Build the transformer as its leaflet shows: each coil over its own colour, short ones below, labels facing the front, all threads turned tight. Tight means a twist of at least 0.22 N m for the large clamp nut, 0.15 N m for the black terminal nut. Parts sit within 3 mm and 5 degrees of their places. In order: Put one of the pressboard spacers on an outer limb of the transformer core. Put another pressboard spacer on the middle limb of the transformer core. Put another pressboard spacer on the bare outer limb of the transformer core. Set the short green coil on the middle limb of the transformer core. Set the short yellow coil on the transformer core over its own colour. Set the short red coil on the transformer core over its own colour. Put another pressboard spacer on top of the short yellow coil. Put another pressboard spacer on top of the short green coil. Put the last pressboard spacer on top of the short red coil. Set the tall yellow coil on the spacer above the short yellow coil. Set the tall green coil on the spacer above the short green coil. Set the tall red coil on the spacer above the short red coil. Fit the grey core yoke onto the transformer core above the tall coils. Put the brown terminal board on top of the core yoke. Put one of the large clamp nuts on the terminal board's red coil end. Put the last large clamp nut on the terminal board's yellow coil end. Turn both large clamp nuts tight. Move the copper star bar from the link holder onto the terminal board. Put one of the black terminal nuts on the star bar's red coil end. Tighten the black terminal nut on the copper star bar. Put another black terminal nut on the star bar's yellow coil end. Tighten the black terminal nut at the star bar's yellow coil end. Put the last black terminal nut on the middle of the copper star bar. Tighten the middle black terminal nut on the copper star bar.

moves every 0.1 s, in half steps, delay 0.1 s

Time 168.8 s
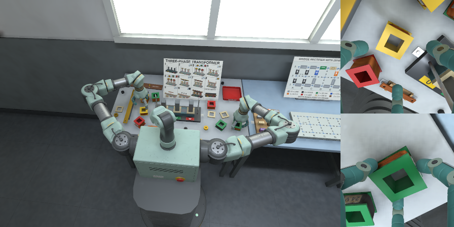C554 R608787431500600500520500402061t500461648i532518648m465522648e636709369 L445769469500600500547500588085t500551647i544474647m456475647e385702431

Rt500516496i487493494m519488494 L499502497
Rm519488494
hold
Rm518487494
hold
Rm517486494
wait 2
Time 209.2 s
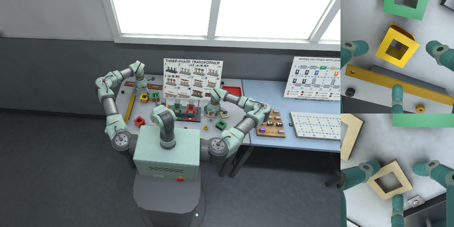C554 R567789454500600500405500470055t500465647i527517646m466521647e617717405 L444771497500600500573500431085t500551647i544475647m456475647e403698441

R497406498
R492384498500498500500
R488368497500496500500
R484360495
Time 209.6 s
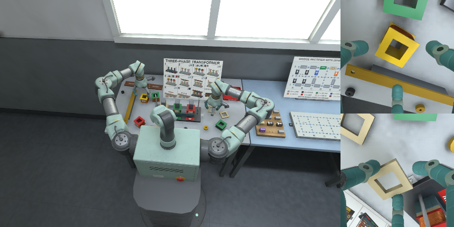C554 R567771454500600500405500468055t500465647i527516646m466521647e617709405 L444771497500600500573500431085t500551647i544475647m456475647e402697441

R475358495500496500500
R465360493500494500500
R446370494
R429386491500496500500
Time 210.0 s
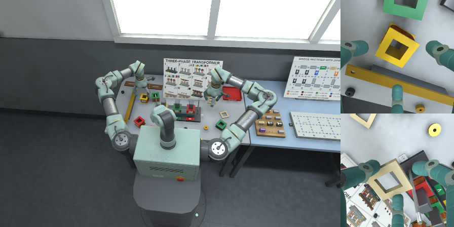C554 R562746453500600501406500466055t500465647i527516646m466521647e615694406 L444771497500600500573500431085t500551647i544475647m456475647e403697441

R407424490498496499500
R391460488500494500500
R374498489
R366518491499494502500
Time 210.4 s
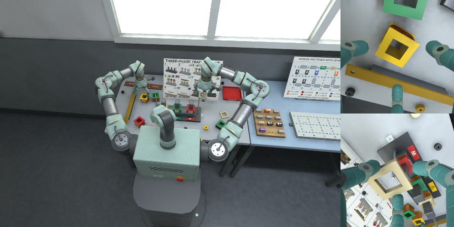C554 R544733452501600501407501463055t500465647i527516646m466521647e605684413 L444771497500600500573500431085t500551647i544475647m456475647e403697441

R364534499
R368540511502496501500
R380554527502496501500
R397562537
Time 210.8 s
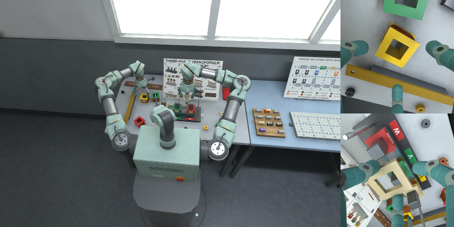C554 R519740453501600500408501460055t500465647i527516646m466521647e586687426 L444771497500600500573500431085t500551647i544475647m456475647e403697441

R430566533
R463558520
R488536509502498501500
R500514500
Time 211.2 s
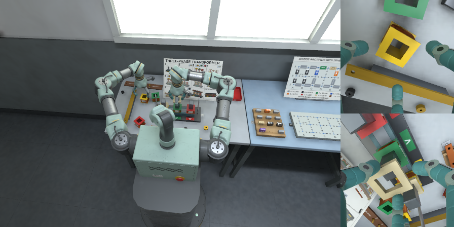C554 R506751459500600500409500459055t500465647i527516646m466521647e572695433 L444771497500600500573500431085t500551647i544475647m456475647e402697441

hold
hold
hold
hold
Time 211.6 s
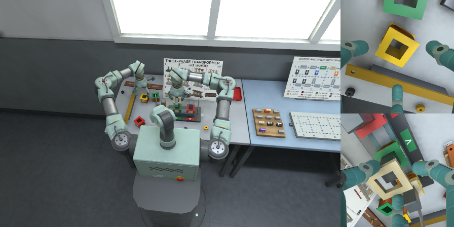C554 R506752459500600501409501459055t500465647i527516646m466521647e572696433 L444771497500600500573500431085t500551647i544475647m456475647e402697441

hold
hold
R505498496
hold
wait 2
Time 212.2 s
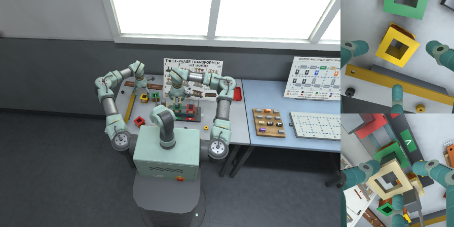C554 R507752459500600501409500459055t500465647i527516646m466521647e572696433 L444771497500600500573500431085t500551647i544475647m456475647e402697441

R501506498499502502500
R501514498
R503520499
R503522499501500503500
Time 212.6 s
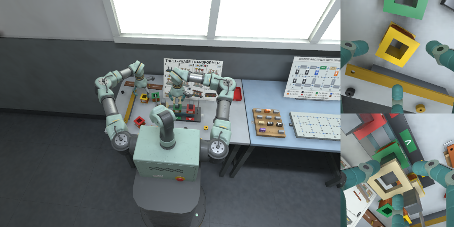C554 R506754459500600500409500459055t500465647i527516646m466521647e572697433 L444771497500600500573500431085t500551647i544475647m456475647e402697441

R502532497
R502542497
R502552497
R501550498
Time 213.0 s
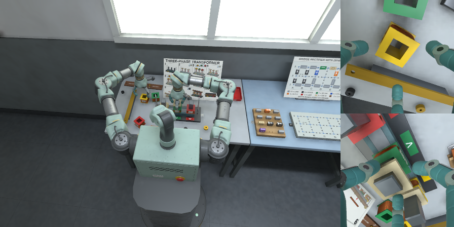C554 R507761459498600500409499459055t500465647i527516646m466521647e573702433 L444771497500600500573500431085t500551647i544475647m456475647e402697441

R501542498
R501528498t500504499m504495499
R502514497t500501500m501498500
Rt500499500i501500500m499500500
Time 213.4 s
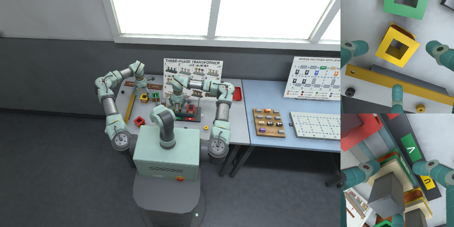C554 R507769459499600500409499459055t500465647i527516646m466521647e573708433 L444771497500600500573500431085t500551647i544475647m456475647e402697441

Rt500498500i502501500m498501500
R501498498t500497500i504502500m497501500
Rt500496500i504503500m496502500
Rt500492500i508505501m494502500
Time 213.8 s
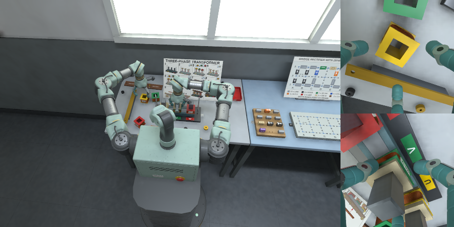C554 R507769459498600500409499459060t500463647i530517646m463523647e573708433 L444771497500600500573500431085t500551647i544475647m456475647e402697441

Rt500494500i507504501m497501500
Rm501499500
Rm502498500
Ri502501500
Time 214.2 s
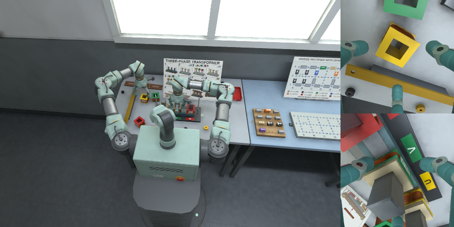C554 R506769459498600500409499459072t500456647i537521647m461523647e573708433 L444771497500600500573500431085t500551647i544475647m456475647e402697441

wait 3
R502472497
R502442497t500497500i502501500m498501500
R504402498
R510380499i502501500
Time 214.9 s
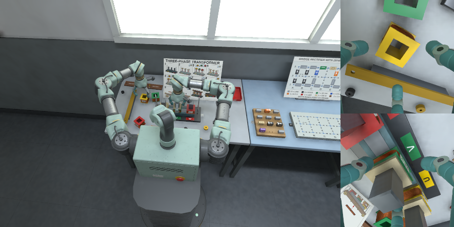C554 R506765459498600501409499459073t500456647i538522647m461522647e573705433 L444771497500600500573500431085t500551647i544475647m456475647e402697441

R530370501500502500500
R554380503498504499500
R588414505498504499500
R613448508500506500500
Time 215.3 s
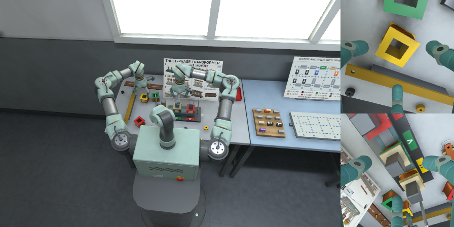C554 R511743459499600500408499460077t500454647i540523647m460523647e576690430 L444771497500600500573500431085t500551647i544475647m456475647e402697441

R633486510500506500500
R642510511500506500500
R647524507499506497500
R646526504501508498500
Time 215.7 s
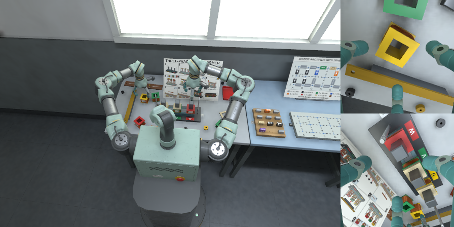C554 R534738462498600500407499463077t500453647i540523647m460523647e593686422 L444771497500600500573500431085t500551647i544475647m456475647e403697441

R645522497501508498500
R646518492500508500500
R645514485499508497500
R643518481499508497500
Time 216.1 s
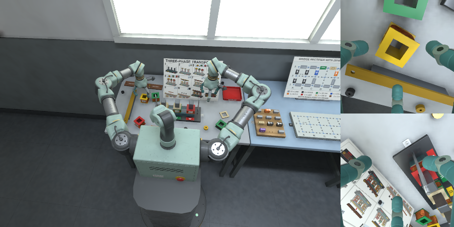C554 R561743462499600500405499468077t500453647i540523647m460523647e610690410 L444771497500600500573500431085t500551647i544475647m456475647e402697441

R632538480
R618564481500506500500
R588594484
R560612489501504498500
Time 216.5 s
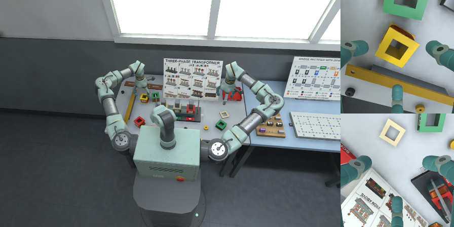C554 R586750459499600500404499472077t500453647i540523647m460523647e622694397 L444771497500600500573500431085t500551647i544475647m456475647e402697441

R529604494
R512580495501502498500
R501542498
R499516497
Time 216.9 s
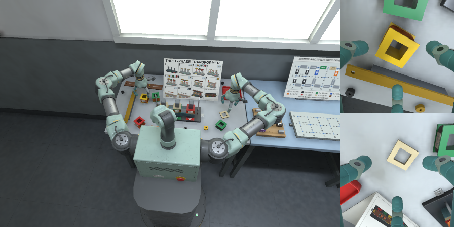C554 R595769458500600500404500474077t500453647i540523647m460523647e625704394 L444771497500600500573500431085t500551647i544475647m456475647e403698441

hold
hold
hold
hold
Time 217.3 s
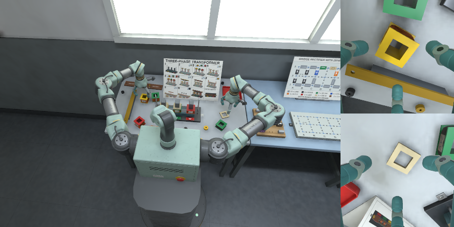C554 R595771458500600500403500474077t500453647i540523647m460523647e626706394 L444771497500600500573500431085t500551647i544475647m456475647e403697441

hold
R497496498
R494496499
hold
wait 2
